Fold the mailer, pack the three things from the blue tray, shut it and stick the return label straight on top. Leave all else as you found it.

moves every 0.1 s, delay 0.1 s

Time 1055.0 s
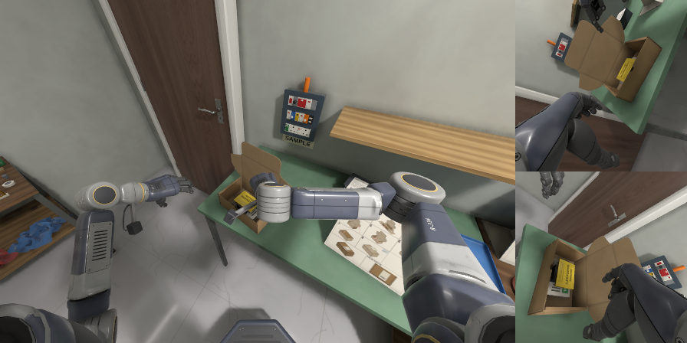C543 R507615339523593528460483590059t515496624i515597625m506544574r490540566l479540559e582576306 L428625347494590543416518450085t515503624i521404626m504404626r488402622l473405607e411628253 E500543

R528498496502483495500 L517498492505509507500
R528498496502482494500 L517498492505509507500
R527499496502482494500e540486467 L516499493505509507500
R527498497502483495500e537484464 L516499493505509507500
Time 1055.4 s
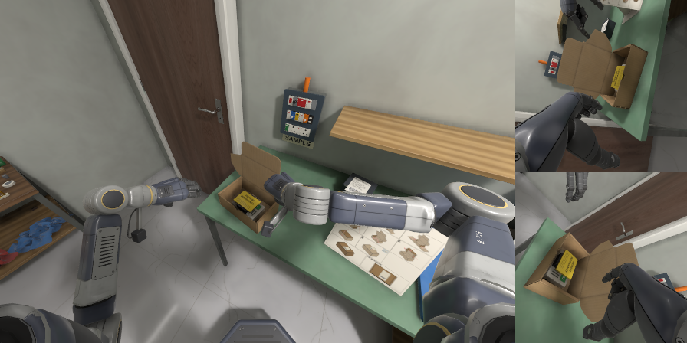C543 R517614338522590536438484577059t515496624i515597625m506544574r490540566l479540559e601573295 L435625345491586550409513461085t515503624i521404626m504404626r488402622l473405607e413629252 E500543

R528498497501483495500e534483461 L516498493505508507500
R528498496502483494500e531480460 L517499493505508507500
R528499496502483494500e525476461 L517499493505509507500e502501499
R527499496501482494500e520475461 L515498493505509507500e501501498
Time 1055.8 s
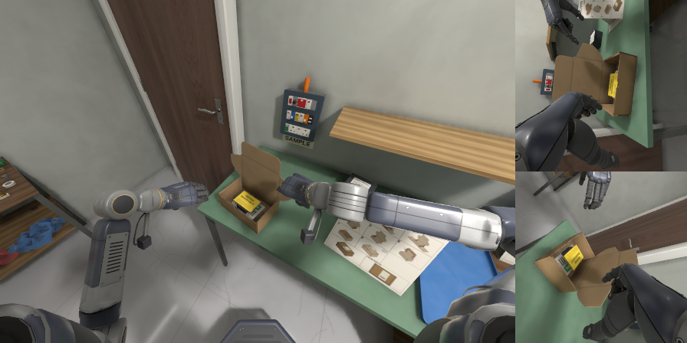C543 R529614337520587545419489558059t515496624i515597625m506544574r490540566l479540559e616566278 L441624342489581558404505474085t515503624i521404626m504404626r488402622l473405607e416631250 E500543

R527498496502482494500e514467464 L510499495504506504500e501500498
R527498496502482495500e506456468
R526498497502484495500e504466472
R524498499502485495500e506492475
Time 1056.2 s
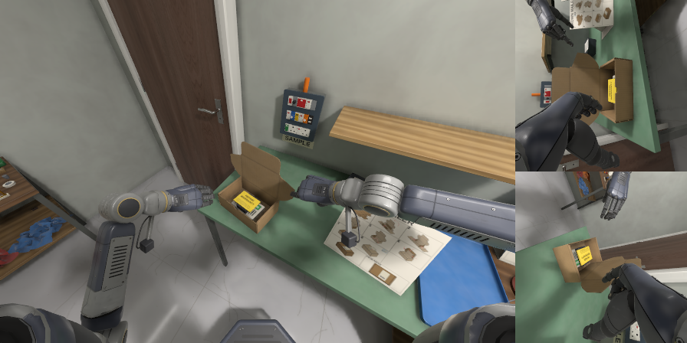C543 R542613336514584552405496531059t515496624i515597625m506544574r490540566l479540559e622551262 L446624341489577563401500483085t515503624i521404626m504404626r488402622l473405607e416631249 E500543

R518498498501488496500e507510481
R508499498501493498500e504511491 L500499499
hold
R499500499
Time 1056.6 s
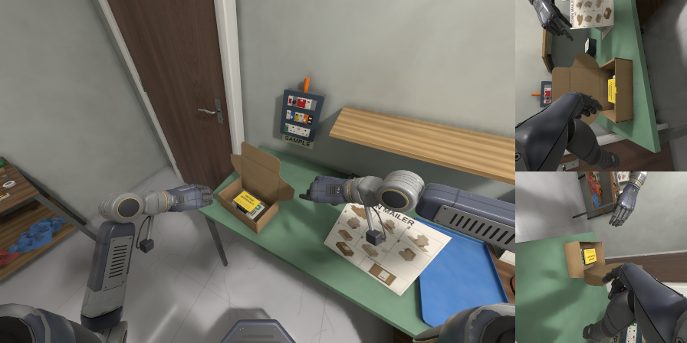C543 R548613336510583555402500518059t515496624i515597625m506544574r490540566l479540559e624551254 L446624341489577563402500483085t515503624i521404626m504404626r488402622l473405607e416631249 E500543

hold
B500502498
B500508493
B500516485
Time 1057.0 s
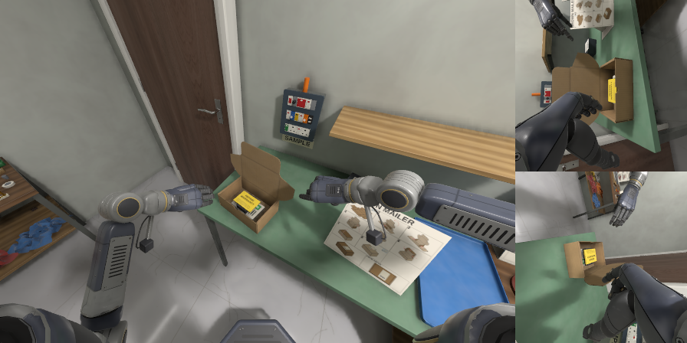C543 R548613336510583555402500518059t515496624i515597625m506544574r490540566l479540559e624551254 L446624341489577563402500483085t515503624i521404626m504404626r488402622l473405607e416631249 E500543

L497500499500500500500 B500526477
B501535469
B502543462
B502549455
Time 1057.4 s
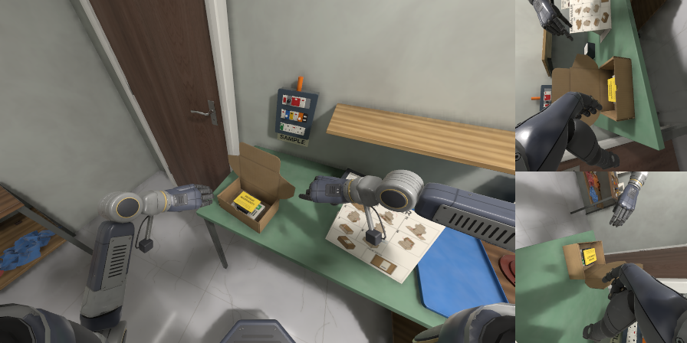C543 R548613336510583555402500518059t515496624i515597625m506544574r490540566l479540559e625551256 L445624341489577563402500483085t515503624i521404626m504404626r488402622l473405607e417631248 E500543

B502555450
B503560445
R499499499 B503565442
B503567439
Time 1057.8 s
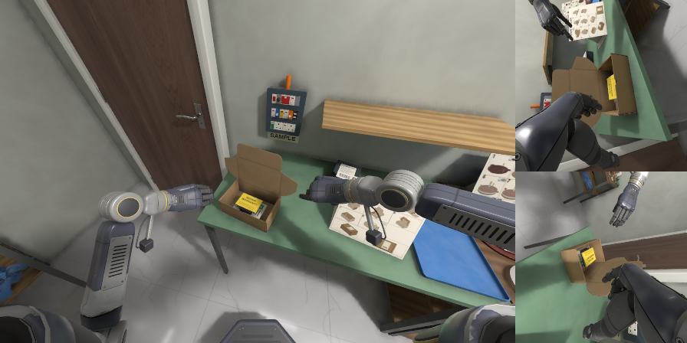C543 R548613336510583555402500518059t515496624i515597625m506544574r490540566l479540559e626551257 L446624341489577563402500483085t515503624i521404626m504404626r488402622l473405607e418631248 E500543

B504569438
B504569437
B504568438
B503565441
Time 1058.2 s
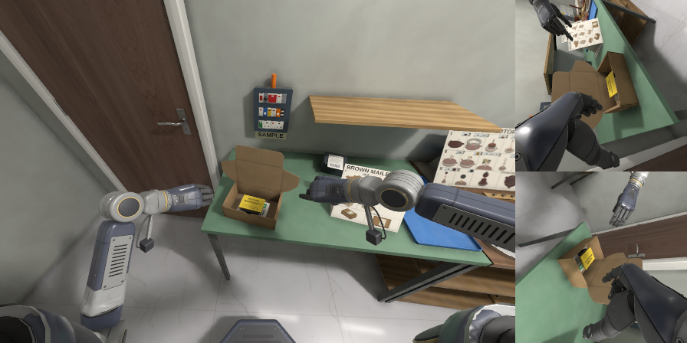C543 R549613336510583555402500518059t515496624i515597625m506544574r490540566l479540559e627551258 L446624341489577563402500483085t515503624i521404626m504404626r488402622l473405607e419631248 E500543

B503561444
B503557448
B502551454
B501544460
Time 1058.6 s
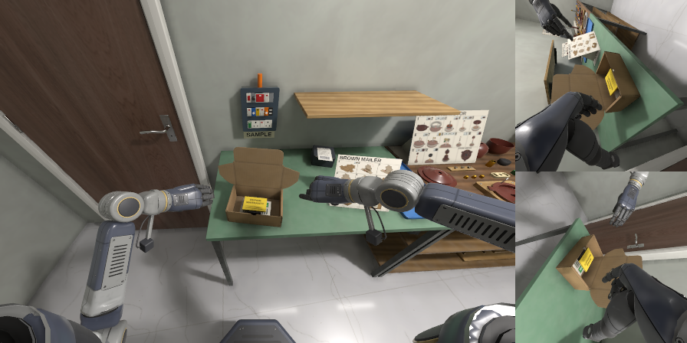C543 R549613336510583555402500518059t515496624i515597625m506544574r490540566l479540559e627551257 L446624341489577563402500483085t515503624i521404626m504404626r488402622l473405607e418631249 E500543

B501537467
B501529474
B500519482
B500510491
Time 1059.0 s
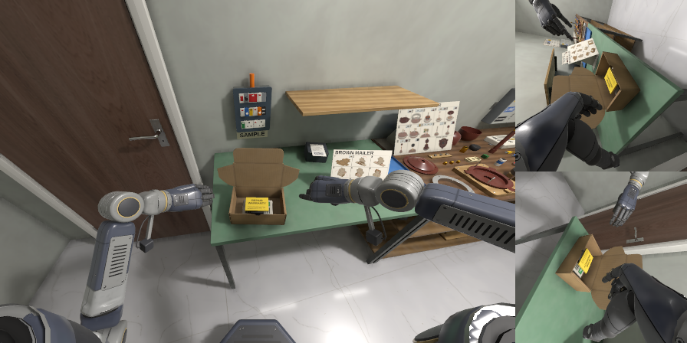C543 R549613336510583555402500518059t515496624i515597625m506544574r490540566l479540559e626551255 L446624341489577563401500483085t515503624i521404626m504404626r488402622l473405607e418631249 E500543

hold
hold
hold
hold
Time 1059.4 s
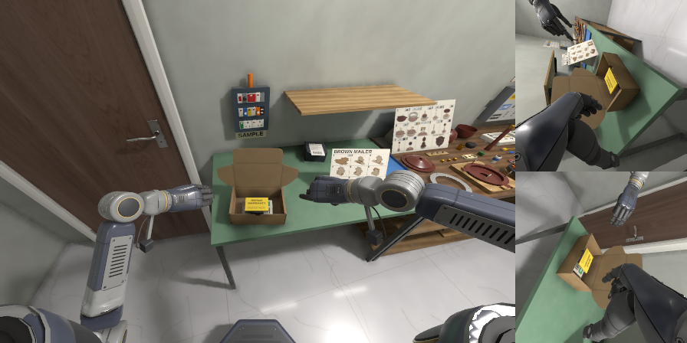C543 R548613336510583555402500518059t515496624i515597625m506544574r490540566l479540559e624551254 L446624341489577563401500483085t515503624i521404626m504404626r488402622l473405607e415631250 E500543

hold
hold
Ri501501500m500500504r500500501
Rt501497500i503504500m499503520r499499514l501498505
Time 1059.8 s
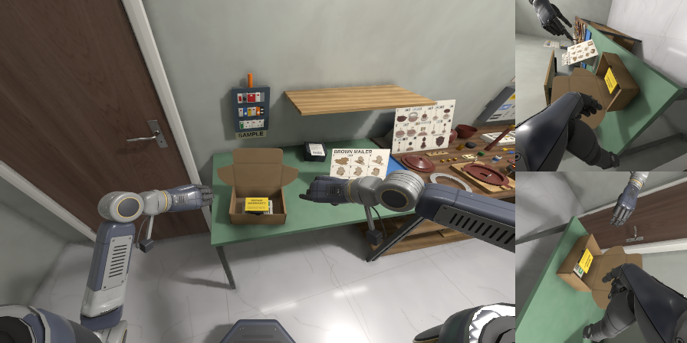C543 R548613336510583555402500518059t515496624i515597625m506544574r490540566l479540559e625551254 L446624341489577563402500483085t515503624i521404626m504404626r488402622l473405607e416631250 E500543

Rt501493500i505507499m498523542r498511539l501500526
Rt500492499i505507499m498555545r496544553l497522546
Rm499553530r498564540l492558540
Rm500537509r499549518l491560519
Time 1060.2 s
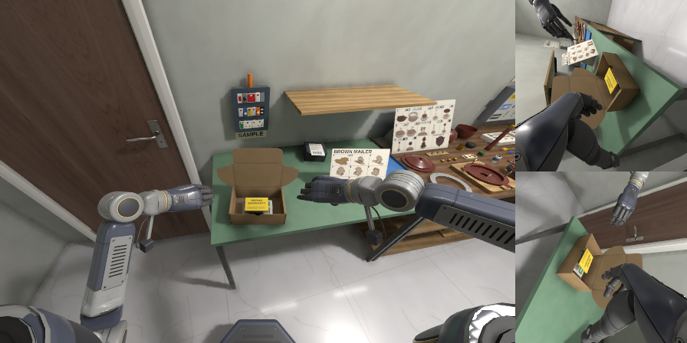C543 R548613336510583555402500518087t515489623i520605624m504578623r488562616l478547597e624551254 L446624341489577563402500483085t515503624i521404626m504404626r488402622l473405607e416631250 E500543

Rm500518500r501529500l496541499
Rr500512498l500517494
R499501501501499500500t500504501i500493501m500496500r500500499l501501500 L501500500501501500500
R494507509505494500500i500492501m500495500l501498501 L508502507504506500500
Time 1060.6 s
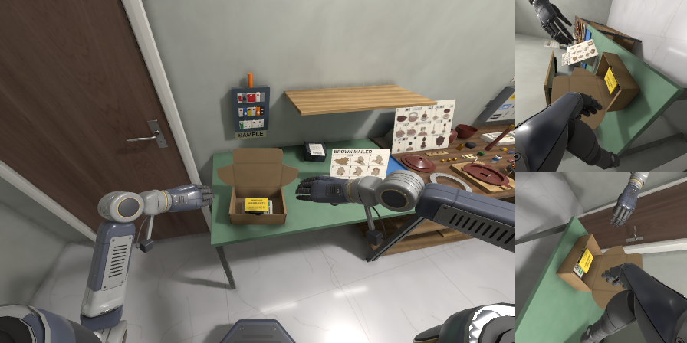C543 R548613336510583555402500518096t515488623i521606624m504605625r488605622l472601604e624551254 L446624341489577563401500483085t515503624i521404626m504404626r488402622l473405607e416631250 E500543

R489514518509489500500t500508501i500493501m500495500r500495500 L516504515507512499500
R486517522511486501500t500504501i500499500r500496500 L520505519508515499500
R486517523512485501500t500508502i500498501m500498500 L520505519508515500500
R487517523512486500500t500502500i500499500m500499500 L519505518509514500500
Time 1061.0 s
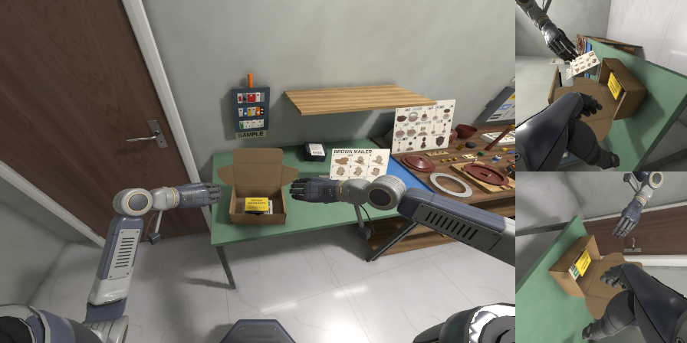C543 R543619344499575567400498501089t515495625i521598625m504599625r488598622l472598606e624563259 L453626348501570571400501501085t515503624i521404626m504404626r488402622l473405607e415630252 E500543

R487516523512486500500t500506500i500497500m500499500 L519504518509514499500
R487515523512485500500t500504500i500497500m500499500e484548511 L517504520509514499500
R489514525511486500500t500498499i500501500e481542514 L514504523508513499500
R492510532507489500500m500499500e479530522 L509502530504510499500
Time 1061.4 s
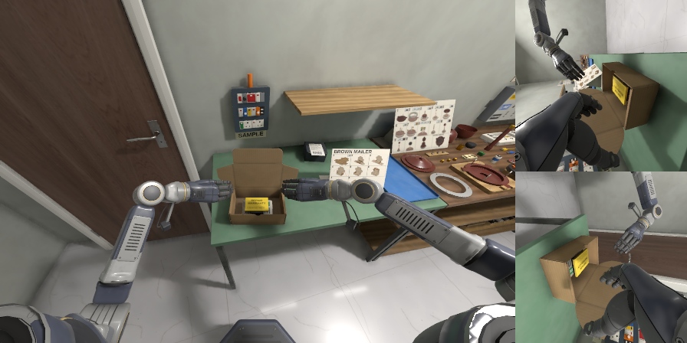C543 R537626356483562577402500479080t515501625i520595626m504598625r488597622l472598606e619585263 L462628357518561577402500522085t515503624i521404626m504404626r488402622l473405607e413628258 E500543

R495505539503492500500m500499500e478515531 L504501536501507500500
R497501542501494500500e478504536 L501500539501506500500
R497499539500495500500e478500535 L502499536501505500500
R492498526e482499526 L507498524501503500500
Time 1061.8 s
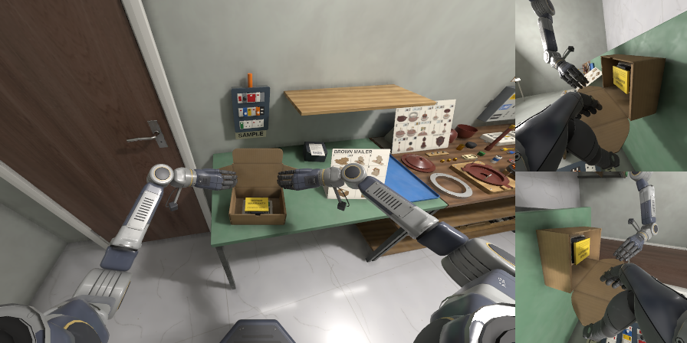C543 R535628373474559576406500467085t515497624i521597626m504597625r488597622l472598606e610593275 L465628373527559576406500533085t515503624i521404626m504404626r488402622l473405607e410620273 E500543

R488498511501501500500e490498515 L512498510500500500500
R490499497501508500500 L511499496500492500500
R493499488500515499500 L508499487500485500500
R492498486500518499500 L508499485500482500500
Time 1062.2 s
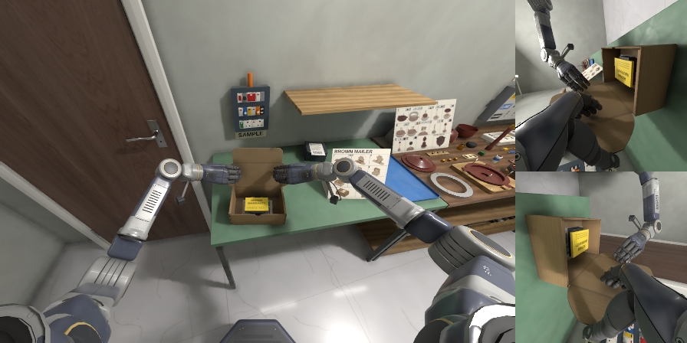C543 R531628377479559578404500473087t515495624i521597626m504597625r488597622l473598606e606592281 L468628376522559578404500527086t515505624i521404626m504404626r488402622l473405607e412617278 E500543

R491498487501517500500t500502501 L508499488501483500500
R493499492501511501500t500503501e505480503 L506499492501489500500t500496501
R496499496t500505501e498511497 Lt500495501
Re494530492 Lt500494501r499500499
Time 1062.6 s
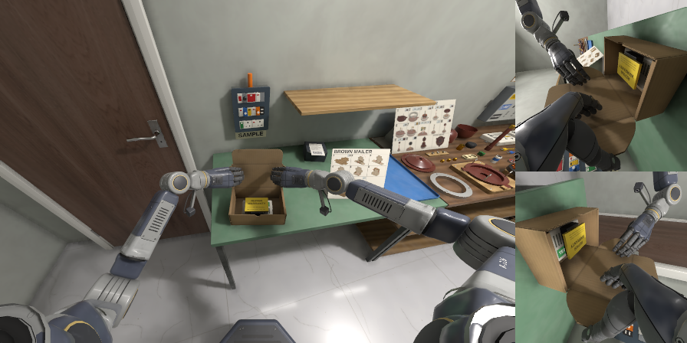C543 R529628373495558581400501493090t515493624i521597626m504597625r488597622l473598606e611582281 L470628373506559581400500507088t515507624i521404626m504404626r488402622l473405607e414624270 E500543

Rt500507502e491535491 Lr499501499
Rt500508502e488536491 Lt500493502
Re485535492
R498500498t500505501i500498500m500497500r500498500l500498501e483533492 L502499498500499500500t500494501i500502500m500502500r500503500l500499500
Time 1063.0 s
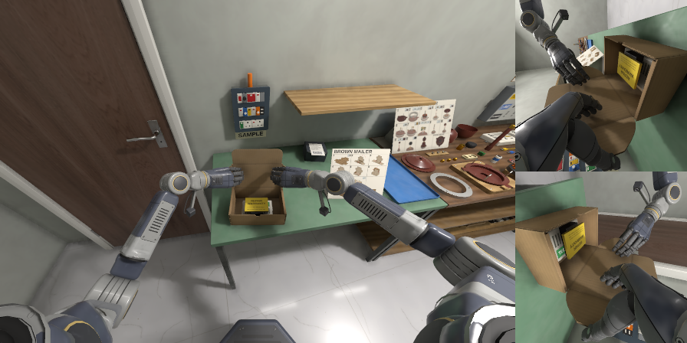C543 R529628373495558581400500493089t515493624i521597626m504597625r488597622l473598606e608595277 L470628373505559581400500507088t515507624i521404626m504404626r487403621l473405607e414624270 E500543

R494501494499506500500t500506501i500499500m500499500r500495500l500495502e484528493 L506500494499493500500t500488502i500503501r500505501l500501501
R490501490499514500500t500507501i500499500m500499500l500496502e485523494 L511501490499487500500t500478502i500508501m501504500
R486500489500516500500t500509501i500499500 L515500489500485500500t501467501i500513501m501507500
R484499491501514500500t500507501 L517499490500486500500r500501500
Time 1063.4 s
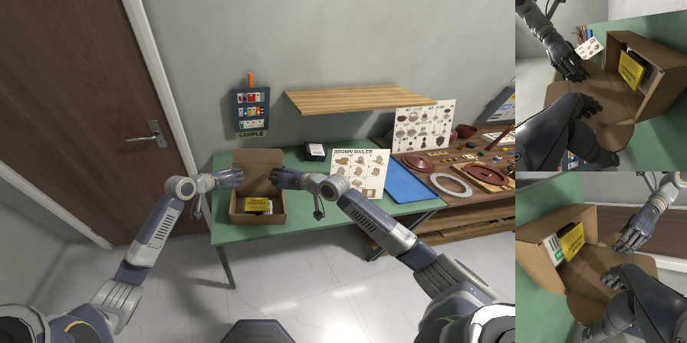C543 R527628371505559581400500506087t515494624i521596626m504595625r488593622l472594607e602607273 L472628371495559581400500494076t515498625i521409627m504407626r487408622l473408608e417626268 E500543

R484500492500509500500t500506501 L518500492500491500500t501481499m500503500
R484500492t500506501i500498500m500498500r500498500l500498501 L517500492t501493499i500501500
R486501493t500506501 L515500492t499516499i500497499m500503500r500506500l499502501
R488501494500501499500m500498500 L512500493t499516498i500500499m500506500r500509500l499504501
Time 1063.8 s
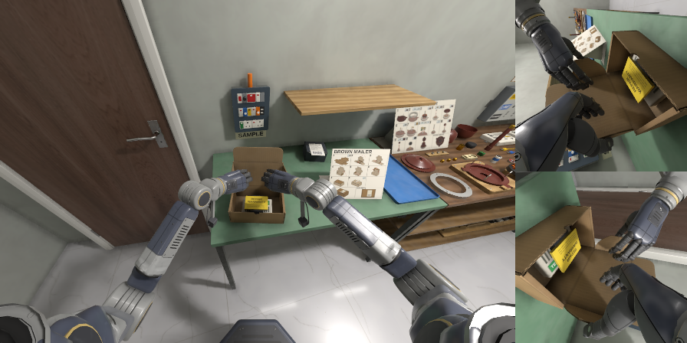C543 R521628368513559580401500517080t515499625i520594626m504595625r488591622l472593608e594615273 L479628368486559580401500483048t515477625i521418627m504411626r487408622l473408608e423629267 E500543

R491500495r500499500 L509499494t500515498
R494499495500500501500m500499500r500499500l500499500 L505499495500499499500t500507498i500500499m500503499r500502500
R506498484496502505500t500504500i500499500m500499500 L493498484496497494500t501500500i500504499m500505499r500505500l500505500
R520497471492505509500m500499500r500499500 L480497471491495489500i500504500m500505500r500505500e500509475
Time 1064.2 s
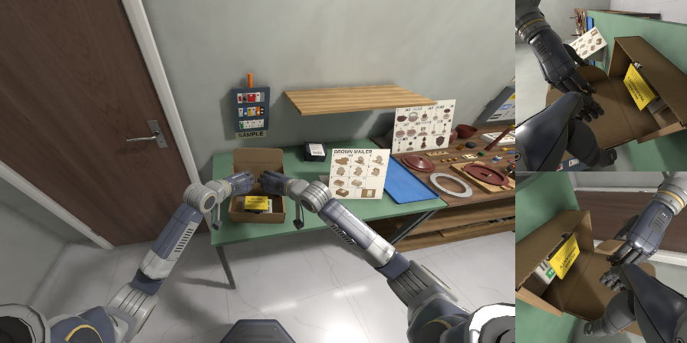C543 R518628365513560579402499518077t515501625i520593626m504593625r488590622l473591609e592617273 L482628365486560579402501482064t514496623i521417625m504417625r487416622l472412609e424630266 E500543

R528496469490507512500t501504500i500498500m500498500r500499500 L473495469489494487500t500498501i500505500l500505500
R528498476489508512500t500503500i500498500m500498500r500498500l500499501 L472495476489494487500t500497500i501500500m500499500r500504500l500505500
R524500486489507512500i500497500m500497500r500497500l500498501 L475497486488494487500t500490500i500504500m500501500
R519501494489507512500t500502499i501495500m500494500r500494500l500492501 L479499494488494486500t500496500i500502500m500502500l500501500
